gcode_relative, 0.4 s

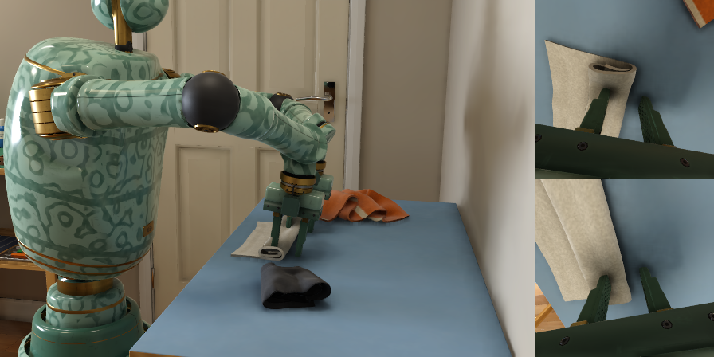R 485 -84 819, -14 0 -99, 99 -3 -14, 39. L 486 88 818, -14 1 -99, 99 -1 -14, 39. Base. Camera 684 -1292 1217, -19 96 -21, 98 20 1

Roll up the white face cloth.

T1 G91 G1 X0.3 Y0.8 Z1.3 A0.0 B0.0 C0.0 S38.8
T2 G91 G1 X0.9 Y0.2 Z2.1 A0.0 B0.0 C0.0 S38.8
